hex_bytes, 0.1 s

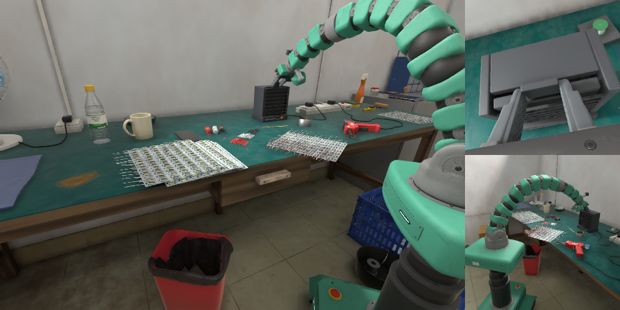R 235 122 1209, -35 68 65, 89 1 46, 39. Camera 1067, 1 40 92, 100 -2 0

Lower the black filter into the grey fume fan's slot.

8027FC8037F88087F7480
